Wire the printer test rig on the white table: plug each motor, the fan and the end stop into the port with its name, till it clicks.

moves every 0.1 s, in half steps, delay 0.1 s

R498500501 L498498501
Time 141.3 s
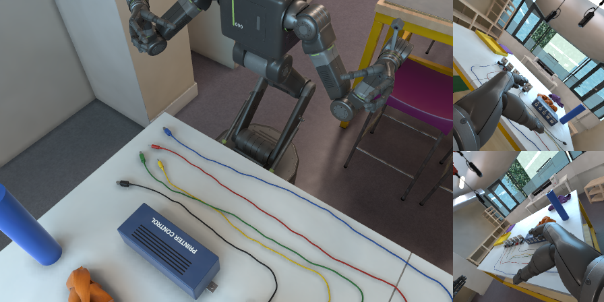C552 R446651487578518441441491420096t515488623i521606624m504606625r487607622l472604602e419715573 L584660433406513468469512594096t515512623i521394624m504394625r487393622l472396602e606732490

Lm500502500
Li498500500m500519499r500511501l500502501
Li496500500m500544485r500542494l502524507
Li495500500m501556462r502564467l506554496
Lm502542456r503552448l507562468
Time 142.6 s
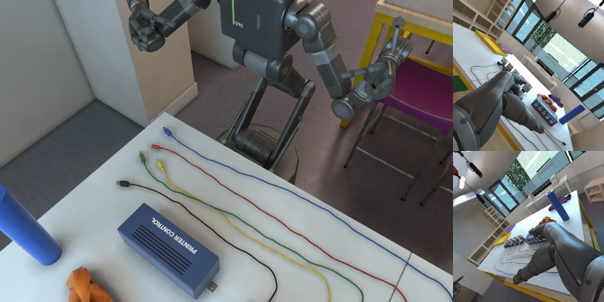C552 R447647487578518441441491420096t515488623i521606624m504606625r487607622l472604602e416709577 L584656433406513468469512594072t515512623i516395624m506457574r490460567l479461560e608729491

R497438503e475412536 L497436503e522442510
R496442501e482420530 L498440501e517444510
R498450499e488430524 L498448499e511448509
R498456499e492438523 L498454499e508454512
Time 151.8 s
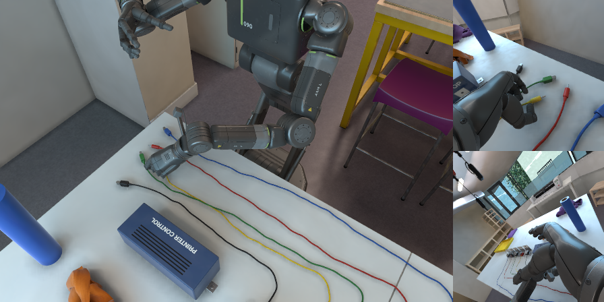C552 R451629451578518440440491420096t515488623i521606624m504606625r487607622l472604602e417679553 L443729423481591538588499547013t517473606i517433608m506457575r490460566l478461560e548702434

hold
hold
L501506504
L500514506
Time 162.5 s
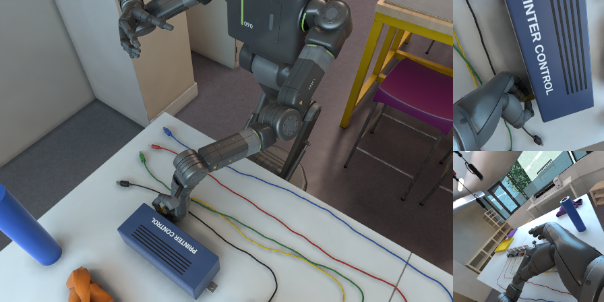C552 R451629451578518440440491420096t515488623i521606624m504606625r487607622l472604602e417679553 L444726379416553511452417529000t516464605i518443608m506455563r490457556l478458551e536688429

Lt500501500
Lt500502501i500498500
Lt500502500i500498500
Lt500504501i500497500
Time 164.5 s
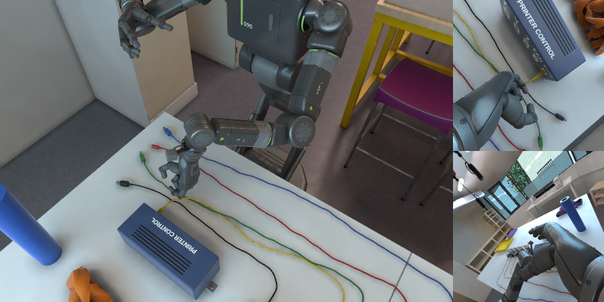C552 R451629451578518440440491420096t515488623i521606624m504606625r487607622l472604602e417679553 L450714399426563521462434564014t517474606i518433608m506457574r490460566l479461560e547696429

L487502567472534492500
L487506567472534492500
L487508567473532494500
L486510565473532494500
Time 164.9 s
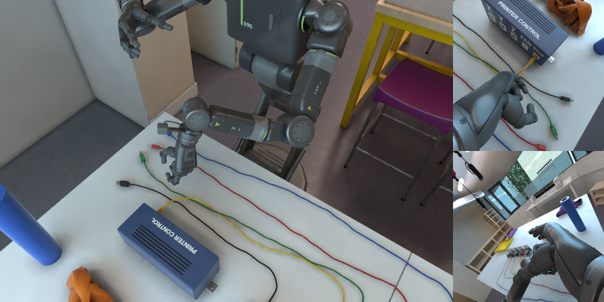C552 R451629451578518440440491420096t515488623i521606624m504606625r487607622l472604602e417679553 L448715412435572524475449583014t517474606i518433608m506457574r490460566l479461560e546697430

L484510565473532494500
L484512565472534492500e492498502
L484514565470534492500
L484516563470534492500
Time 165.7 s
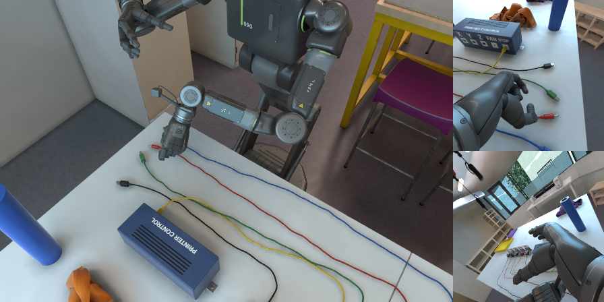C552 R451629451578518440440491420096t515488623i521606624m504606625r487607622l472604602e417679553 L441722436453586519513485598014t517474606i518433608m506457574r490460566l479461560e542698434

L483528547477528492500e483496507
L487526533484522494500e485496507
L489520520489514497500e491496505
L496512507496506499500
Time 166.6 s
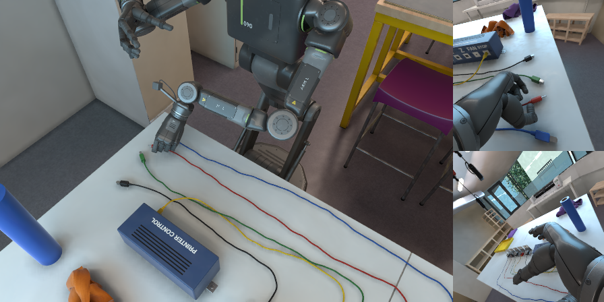C552 R451629451578518440440491420096t515488623i521606624m504606625r487607622l472604602e417679553 L438730445460591514530499595014t517474606i518433608m506457574r490460566l479461560e539697436

L495512504498500501500
L491524505498498501500
L489528505t500497500i500503500
L489526505t500495500i500505500
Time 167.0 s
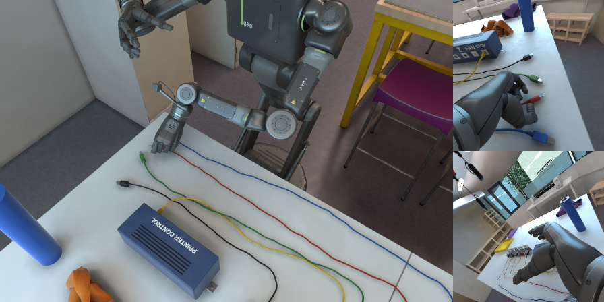C552 R451629451578518440440491420096t515488623i521606624m504606625r487607622l472604602e417679553 L436733445460591513530500595014t517474606i518433608m506457574r490460566l479461560e538699438

L494516502i500505500
L498508501t500497500i500505500
Lt500498500i501505500
Li501505500
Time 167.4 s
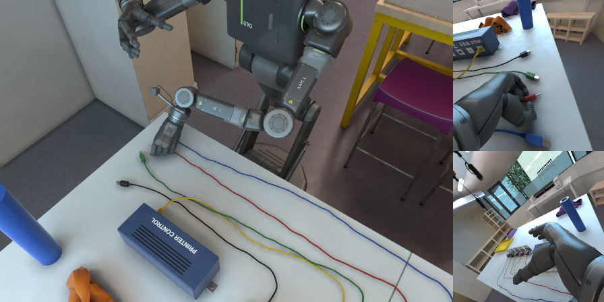C552 R451629451578518440440491420096t515488623i521606624m504606625r487607622l472604602e417679553 L434736446460591512530500596006t518469606i518439608m507457574r490460566l479461560e537699439

Lt500498500i501505500
Lt500497500i501505500
Lt500501500i500501500
Lt500498499i500502498m500500499r500500499l500500499
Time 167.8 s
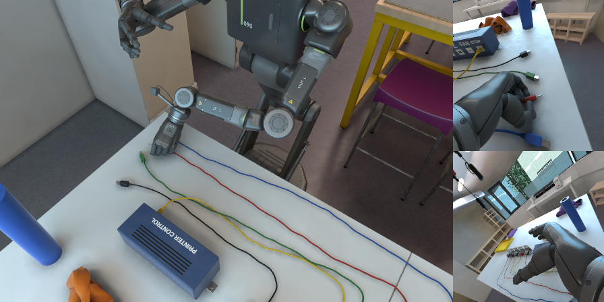C552 R451629451578518440440491420096t515488623i521606624m504606625r487607622l472604602e417679553 L434736446460591512530500596002t518467606i519444608m506457574r490460566l479461560e537699439

Lt500496498i500504497m500500497r500500497l500500497
Lt501494497i501505497
Lt500494498i501506498m500500497r500500497
Lt500496498m500500497r500500497l501499498
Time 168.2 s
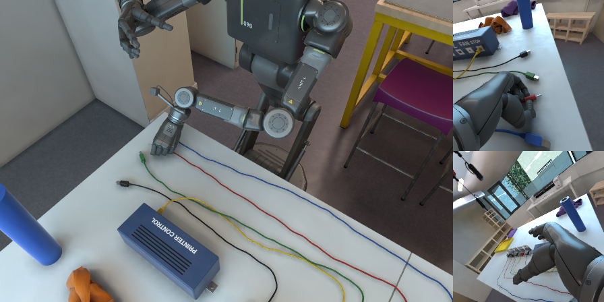C552 R451629451578518440440491420096t515488623i521606624m504606625r487607622l472604602e417679553 L434736446460591512530500596001t518466606i519444607m507457571r490460563l479461557e537699439

L504492499t500498499i500503499m500500497l501499498
L505480496m500500497r500500497l500500498
L511466486501498502500t500498499m500500497r500499498l500500498
L519456471505494503500m500499498
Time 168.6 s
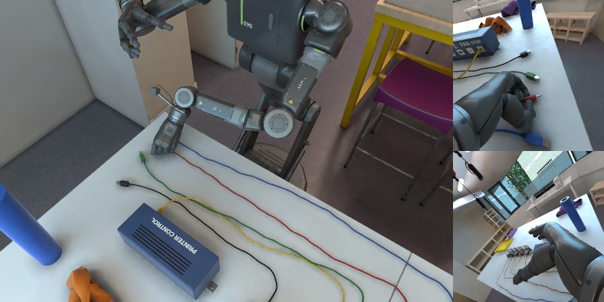C552 R451629451578518440440491420096t515488623i521606624m504606625r487607622l472604602e417679553 L435734445460591513530500596001t518466606i518443608m507457568r490460560l479460555e537699438

L528454456512486505500e520490471
L534460446519476507500e525492472
L538468440523470508500
L538474438525466507500
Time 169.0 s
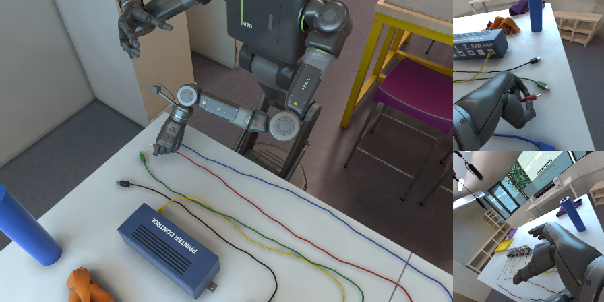C552 R451629451578518440440491420096t515488623i521606624m504606625r487607622l472604602e417679553 L439727437455588516519492598002t518466606i518443608m507456566r490459559l479460554e542697433

L537480437525466507500
L537484437526466509500
L539488436526466509500
L539490436526466509500e528502488
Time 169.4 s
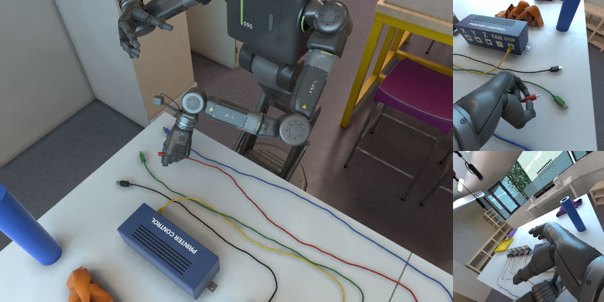C552 R451629451578518440440491420096t515488623i521606624m504606625r487607622l472604602e417679553 L446723425447582519497475597002t518466606i518443608m507456566r490459559l479460554e548699431

L539492434525466507500e526498488
L538494432526466509500e524498489
L535496435528466508500
L534498433528466508500
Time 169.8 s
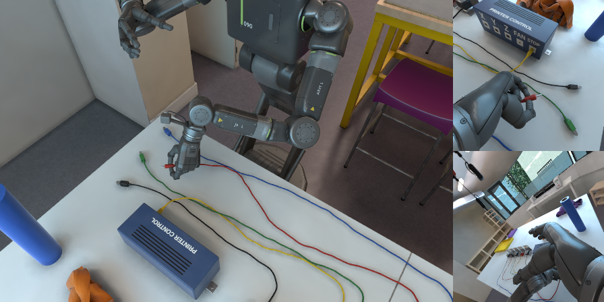C552 R451629451578518440440491420096t515488623i521606624m504606625r487607622l472604602e417679553 L452722412438576520478459588002t518466606i518443608m507456566r490459559l479460554e553699429

L534498433525466507500
L532502434525466507500
L530506433526464509500
L528508433526466509500
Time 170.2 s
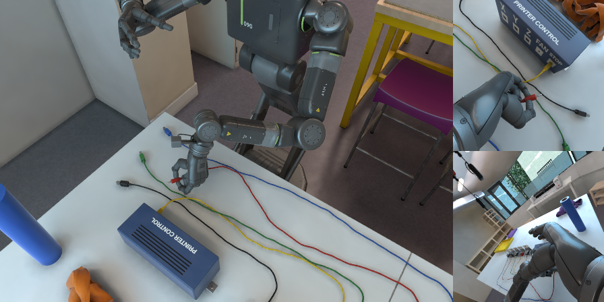C552 R451629451578518440440491420096t515488623i521606624m504606625r487607622l472604602e417679553 L458722399430569518462442572002t518466606i518443608m507456566r490459559l479460554e555699428

L523510432526466509500
L517512432526466509500
L508516437525466507500
L497518442525468507500
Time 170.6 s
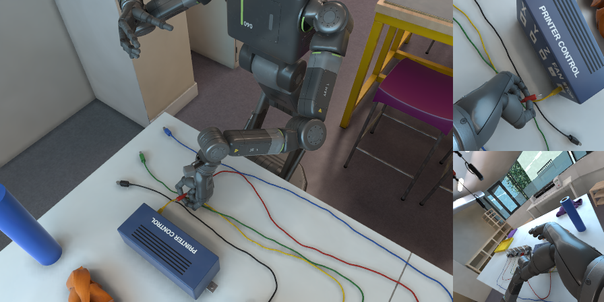C552 R451629450578518440440491420096t515488623i521606624m504606625r487607622l472604602e417679553 L462724385422562512452429551002t518466606i518443608m507456566r490459559l479460554e554698428

L489514457519474507500i501504498m500500501
L489508472512482505500
L494502487507490502500
Lt499499499
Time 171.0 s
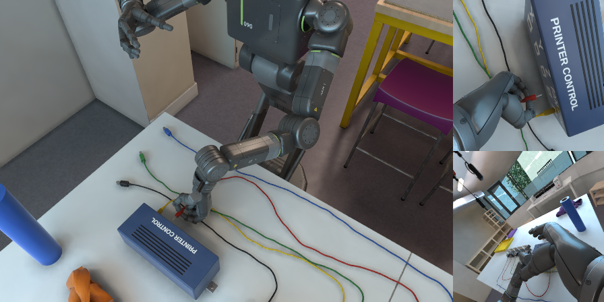C552 R451629450578518440440491420096t515488623i521606624m504606625r487607622l472604602e417679553 L459727377419558507448422534002t518466606i519443608m507456567r490459559l479460554e549695427

L502498499
hold
hold
L499498496503500497500
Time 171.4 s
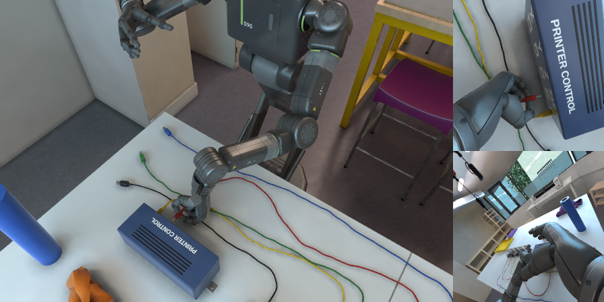C552 R451629451578518440440491420096t515488623i521606624m504606625r487607622l472604602e417679553 L459727377418557507448421533002t517466606i519443608m507456567r490459559l479460554e548695427

L496498493507500494500
L493498492
L493498492503500497500
L495498491
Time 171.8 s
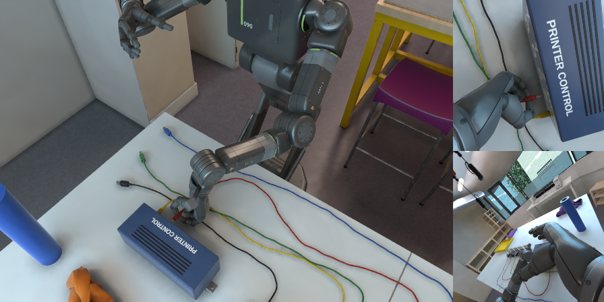C552 R451629450578518440440491420096t515488623i521606624m504606625r487607622l472604602e417679553 L458727376420559509445422530002t517466606i519443608m507456567r490459559l479460554e545692426

L496496493
L496498495
hold
L499498496
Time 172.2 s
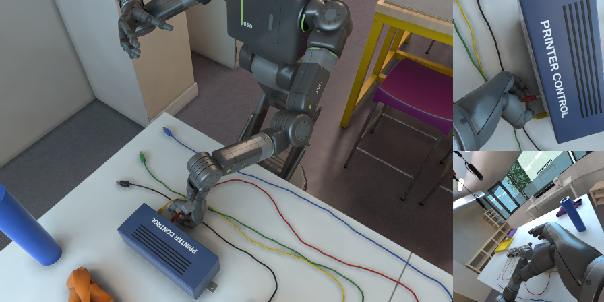C552 R451629451578518440440491420096t515488623i521606624m504606625r487607622l472604602e417679553 L457727374420560509445422530002t517466606i519443608m507456567r490459559l479460554e543690426

hold
L499496498
hold
hold
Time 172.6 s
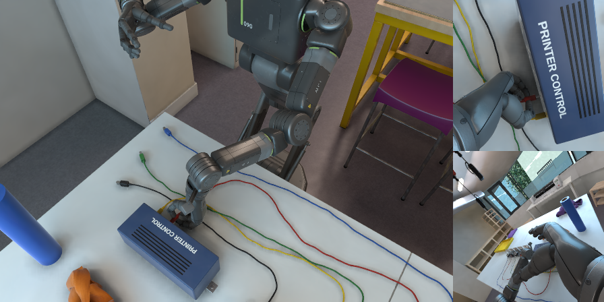C552 R451629451578518440440491420096t515488623i521606624m504606625r487607622l472604602e417679553 L457727374420560509445422530002t517466606i519443608m507456567r490459559l479460554e542689426

Lt501498500
Lt501498499i501505497m500500499r499499499
L500498500t501494498i501508496
L499498498t502489495i502512493l500499499
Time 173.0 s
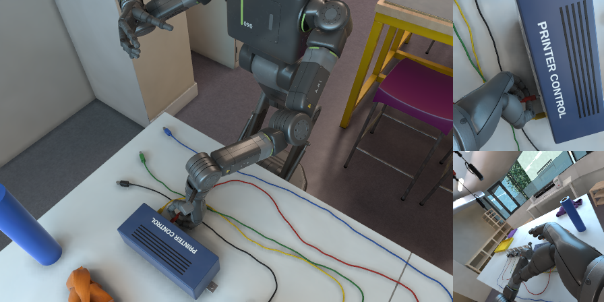C552 R451629451578518440440491420096t515488623i521606624m504606625r487607622l472604602e417679553 L457727374420560509445422530002t517466606i519443608m507456566r490459559l479460554e542689426

L496496495t502485492i503515490m500500498r500499499
L496494495t503484491i503515490r500499498l500499498
L494492493t503483491i502517489m500499498
L496494495m500499498r500499498
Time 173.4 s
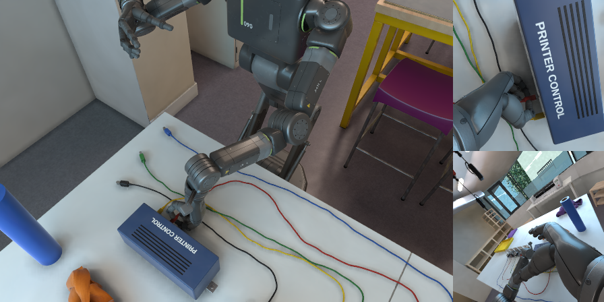C552 R451629450578518440440491420096t515488623i521606624m504606625r487607622l472604602e417679553 L456727373420560509445422530000t517465606i519444607m507456564r490458557l478459552e541688426

L496494493
L496494493t503484491
L493494492
L493492490
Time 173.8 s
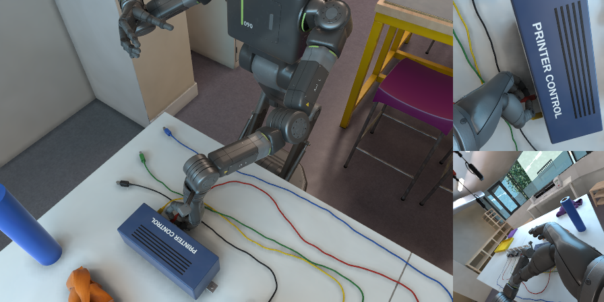C552 R451628451578518440440491420096t515488623i521606624m504606625r487607622l472604602e417679553 L455727372420560509445422530000t517465606i519444608m507455563r490457556l478459551e540687425

L493492492
L493490492
L491490490
L490488488
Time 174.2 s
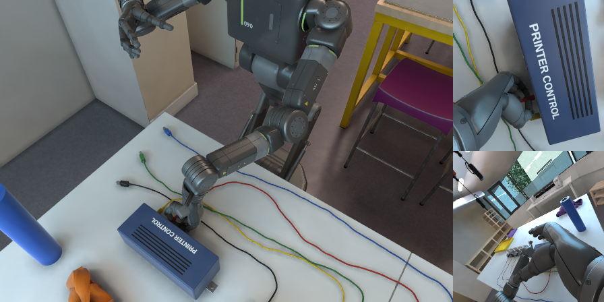C552 R451628451578518440440491420096t515488623i521606624m504606625r487607622l472604602e417679553 L455727371421560509444422529000t516464606i519444608m507455563r490457556l478459551e539685425

L491488490499502502500
hold
hold
L496494495
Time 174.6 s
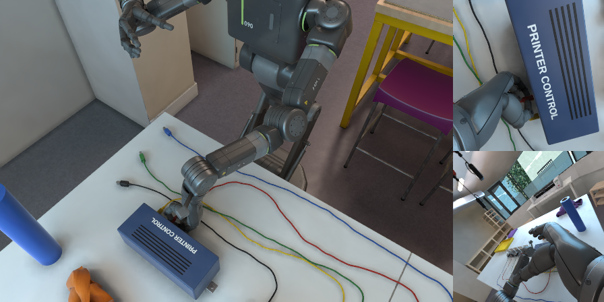C552 R451628451578518440440491420096t515488623i521606624m504606625r487607622l472604602e417679553 L454727371421560510445422529000t515464605i519443608m507455563r490457556l478459551e538685425

L499496498t505489495i503513492
L502500501t502496499i501505498
L505500503t500501500i501500500
Li500499500
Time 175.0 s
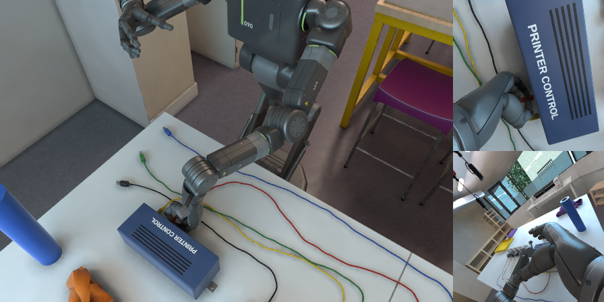C552 R451629451578518440440491420096t515488623i521606624m504606625r487607622l472604602e417679553 L455727371420559509445422530001t515465606i518443608m507455563r490457556l478459551e539686425

Lt500502500i500498500
Lt500503501i500498500
Lt500504500i500496499
hold
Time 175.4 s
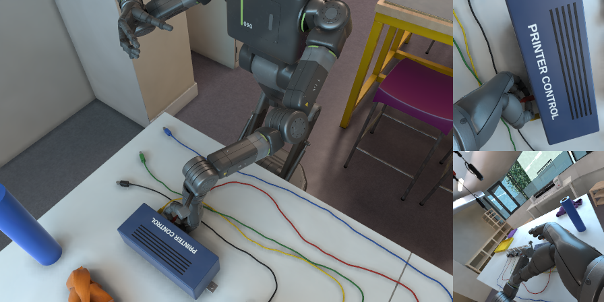C552 R451629450578518440440491420096t515488623i521606624m504606625r487607622l472604602e417679553 L455727371420559509445422530005t515468606i519441609m507455563r490457556l478459551e540686425

L502498501t501501500i499497500m500501504r500502503l500501501
Lt502499500m500502507r500503504l501502505
L506492500i499499500m500502507r500502506l500501504e508496493
L516482499m500501507l500501503
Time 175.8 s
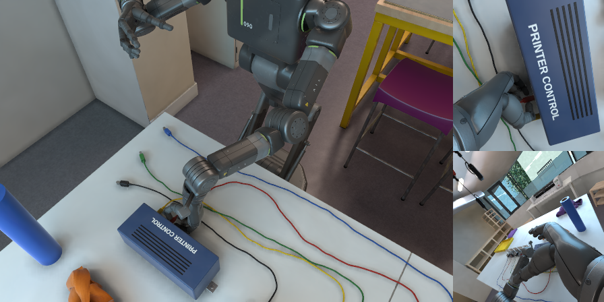C552 R451629451578518440440491420096t515488623i521606624m504606625r487607622l472604602e417679553 L455727371420559509445422530007t516469606i518437608m507456568r490459559l479460554e540686425

L530466497l500500502
L539446499498502501500m500499503r500500502
L541428496492506500500r500500502l501500502
L535418498483514499500r500500502
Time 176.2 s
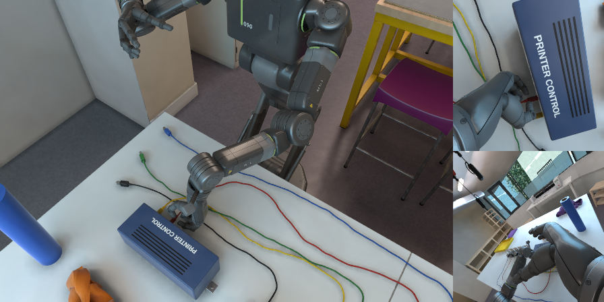C552 R451629451578518440440491420096t515488623i521606624m504606625r487607622l472604602e417679553 L460720371420559509446422531007t517468606i518437608m507457573r490460563l478460557e546687422

L525420499474520497500m499500501r500500502l500500502
L516424499468526497500r500500502
L508440500470524499500
L504456501477520499500
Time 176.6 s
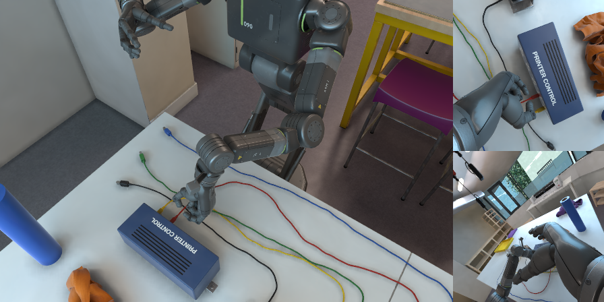C552 R451629451578518440440491420096t515488623i521606624m504606625r487607622l472604602e417679553 L464705370422562509450430552007t517468606i518437608m506457574r490460566l478460559e552686419

L502474501487512498500
L502486501494506500500l501501501
hold
hold
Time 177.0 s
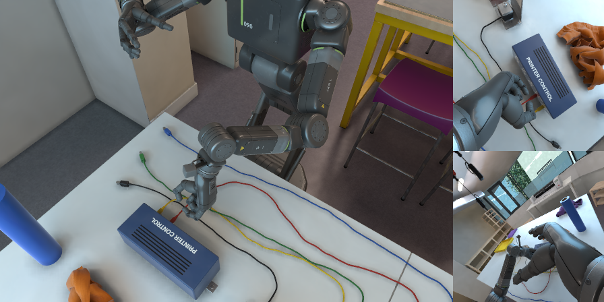C552 R451629450578518440440491420096t515488623i521606624m504606625r487607622l472604602e417679553 L465701370424564510454435561007t517468606i518437608m506457574r490460566l479461560e553685418

hold
Lt501501502i500499502
Lt501507509i498491511
Lt501521517i497475517
Lt501534516i497466513
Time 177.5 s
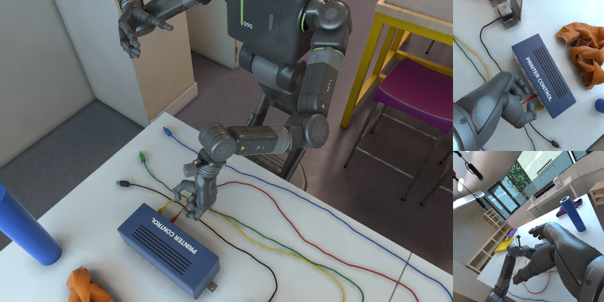C552 R451629450578518440440491420096t515488623i521606624m504606625r487607622l472604602e417679553 L465701370423563510454435561020t518476615i516426620m506456574r490460566l479461560e553685418

Lt500532509i500472505
Lt499523501
Lt497510499i501492499
Lt497506499
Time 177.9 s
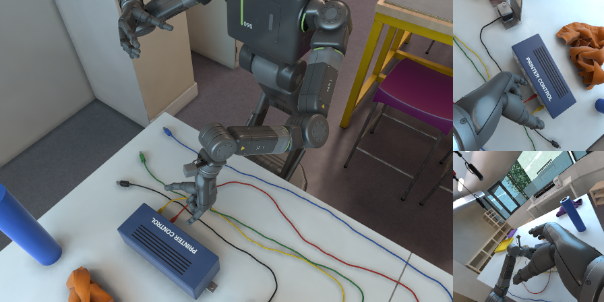C552 R451629450578518440440491420096t515488623i521606624m504606625r487607622l472604602e417679553 L465701370423563510454435561068t517510624i515397624m506456574r490460566l479461560e553685418

hold
hold
hold
L496500507t500494502i500502501
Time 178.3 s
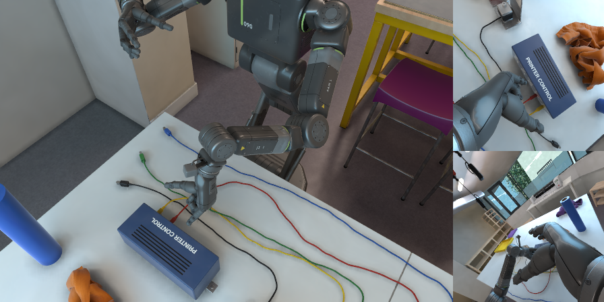C552 R451629450578518440440491420096t515488623i521606624m504606625r487607622l472604602e417679553 L465701370423563510454435561071t515512623i515396624m506456574r490460566l479461560e553685418

L489504514498502499500t500487502i500507501
L480510525496504499500t500483501i500512501
L472512533494504500500t500488500i500513500
L470514538492506500500t500491500i500511500e491512511
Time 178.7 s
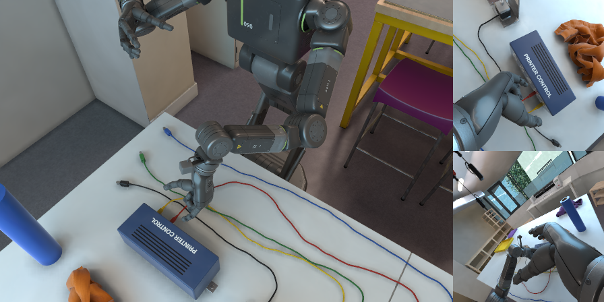C552 R451629450578518440440491420096t515488623i521606624m504606625r487607622l472604602e417679553 L461703374424564510455437563049t515496625i515408626m506456574r490460566l479461560e551687420

L468514539489508499500t500490500i500511500e490508509
L467514537487510500500t500486500i500512500
L467514537485512500500i500511500
L467516537481514499500t500491500i500512500
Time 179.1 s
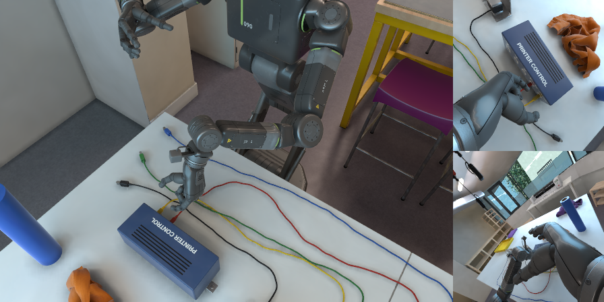C552 R451629451578518440440491420096t515488623i521606624m504606625r487607622l472604602e417679553 L454706381425565509459442571029t515483625i515422626m506456574r490460566l479461560e549689422

L467516537479516500500t500492500i500505500
L465516538479518498500t500498500i500505500
L467516535477518499500t500497500i499503500
L467514535474520497500t500498499i500505499l500500499
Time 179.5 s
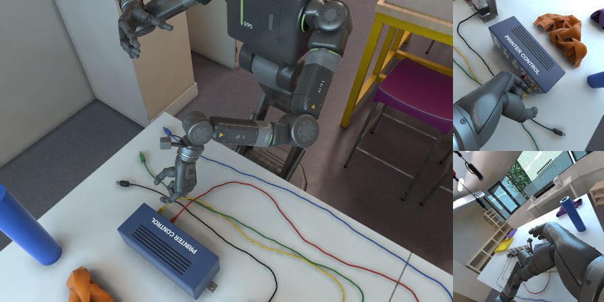C552 R451629451578518440440491420096t515488623i521606624m504606625r487607622l472604602e417679553 L448709388426567508467454582020t515478625i515429626m506457574r490460566l479461560e547691425

L467516535472522498500t501491498i501511498m501500498r500500498l500499498
L467516535470524499500t500498500i500503500m501500500r500500499l500499500
L469518535470522499500t500495499i500505499m500500499r500500499l500500499
L467518535473522500500t499503501i499495501m500500501r500500501l500500501e494506508
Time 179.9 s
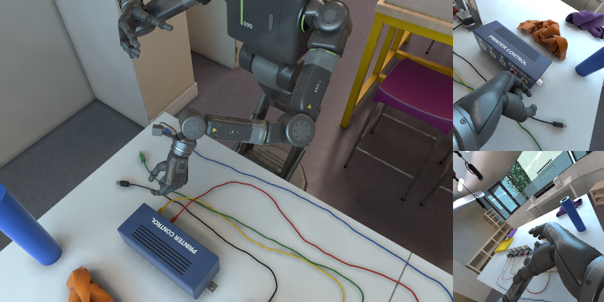C552 R451629451578518440440491420096t515488623i521606624m504606625r487607622l472604602e417679553 L441713394429570506480472594012t515473624i516435625m507457573r490460565l479461559e546694427

L466518533475520499500
L466520533477518499500m500500501
L466520531481516499500
L466520531483514499500t500501500
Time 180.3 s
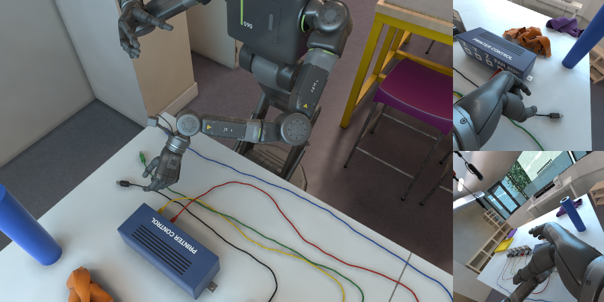C552 R451629451578518440440491420096t515488623i521606624m504606625r487607622l472604602e417679553 L434717401430571503492487599015t515475624i515432625m506457574r490460566l479461559e544695430

L467522529485512500500
L466522527485510500500
L465524523487508500500
L468524520492508500500
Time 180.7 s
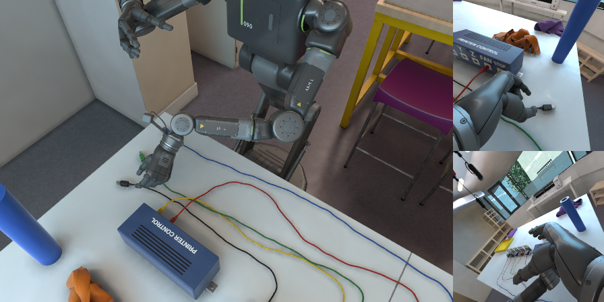C552 R451629451578518440440491420096t515488623i521606624m504606625r487607622l472604602e417679553 L427722406430572502499497600016t515475624i515432625m506457574r490460566l479461559e539696433

L473522514494506500500e477494513
L481518508e481494508
L489510503496502501500
L496504501
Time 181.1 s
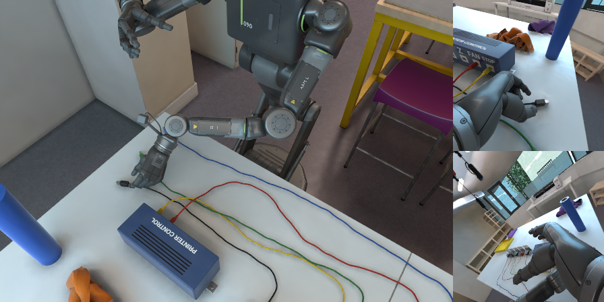C552 R451629451578518440440491420096t515488623i521606624m504606625r487607622l472604602e417679553 L422726408431572501502500600016t515475624i515432625m506457574r490460566l479461559e535695436

hold
hold
hold
L498504501
L490510501
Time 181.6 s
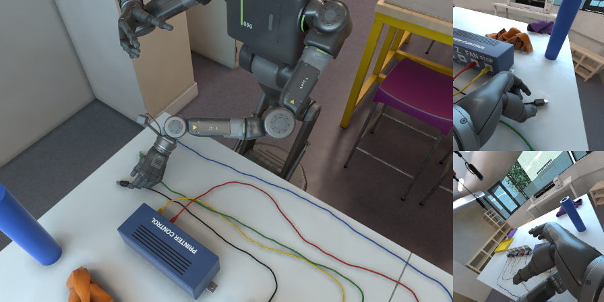C552 R451629451578518440440491420096t515488623i521606624m504606625r487607622l472604602e417679553 L421727408430572501502500600016t515475624i515432625m506457574r490460566l479461559e535695436

L482518501
L479520500t500497500i500503500
L484518501t500495500i500505500
L490512501t500495500i500505500
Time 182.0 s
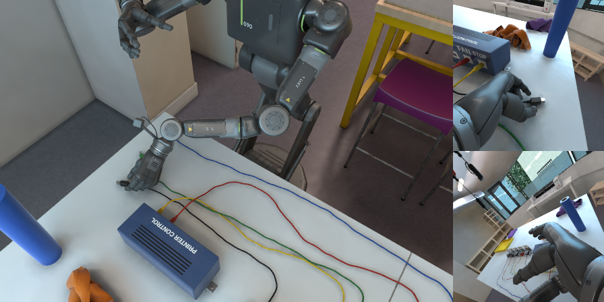C552 R451629451578518440440491420096t515488623i521606624m504606625r487607622l472604602e417679553 L417731408430572501502500600013t515473624i515434626m506457574r490460566l479461559e531694439

Lt500495500i500506500
Lt500496500i500506500
L504500499t500496500i501506500
Lt500496500i501506500
